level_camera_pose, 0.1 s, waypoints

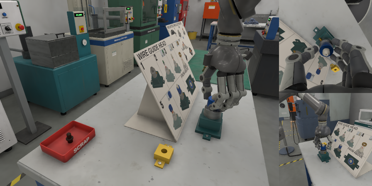R 247 275 495, 0 100 0, 29 0 -96, 53, tips 0 -36 176, 30 28 177, 0 40 179, -30 28 177. Base. Camera 1236, 0 46 89, 100 0 0
R562569374500600500529500404053t500500500i500500500m500500500r500500500 B500500500

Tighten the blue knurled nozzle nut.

R561569374500600500583500444055t500496500i500509501m500498499r500508501
